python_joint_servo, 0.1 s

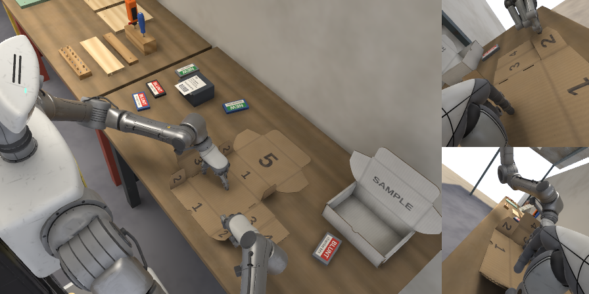R joints 13 56 -37 115 101 -44 -61, 453 -183 52, 5 39 -92, 11 91 39, 13, tips 16 29 122, 18 70 124, 7 47 80, -11 43 72. L joints 32 29 -53 101 53 -58 -16, 557 21 17, 1 -2 -100, -27 96 -2, 64, tips 9 6 133, 15 -102 136, 7 -47 74, -11 -44 65. Torso joints 794. Base. Camera 61 -603 1176, 41 49 -77, 79 -61 3
right.servo_j([0.224, 0.985, -0.647, 2.013, 1.760, -0.774, -1.066])
right.gripper.move(0.013)
right.move_thumb(0.016, 0.029, 0.122)
right.move_index(0.018, 0.070, 0.124)
right.move_middle(0.007, 0.047, 0.080)
right.move_ring(-0.011, 0.043, 0.072)
left.servo_j([0.566, 0.504, -0.919, 1.756, 0.922, -1.011, -0.281])
left.gripper.move(0.064)
left.move_thumb(0.009, 0.006, 0.133)
left.move_index(0.015, -0.102, 0.136)
left.move_middle(0.007, -0.047, 0.074)
left.move_ring(-0.011, -0.044, 0.065)
torso.move(0.794)
base.move(0.000, 0.000, 0.000)

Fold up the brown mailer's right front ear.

right.servo_j([0.279, 0.983, -0.720, 2.094, 1.604, -0.738, -0.874])
right.gripper.move(0.010)
right.move_thumb(0.017, 0.033, 0.122)
right.move_index(0.017, 0.070, 0.123)
right.move_middle(0.007, 0.047, 0.081)
left.servo_j([0.558, 0.501, -0.922, 1.737, 0.931, -0.994, -0.298])
left.gripper.move(0.062)
left.move_thumb(0.009, 0.003, 0.134)
left.move_index(0.017, -0.105, 0.136)
left.move_middle(0.007, -0.047, 0.076)
left.move_ring(-0.011, -0.044, 0.068)
